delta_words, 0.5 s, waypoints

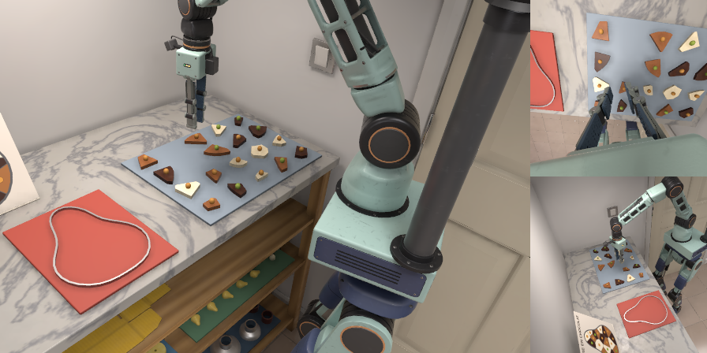R -126 537 1027, -1 100 -1, 32 1 95, 30. Base. Camera 719, 5 56 82, 100 -10 0

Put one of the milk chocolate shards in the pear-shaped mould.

R right 46 down 106 away 117 cw 1 B500500500
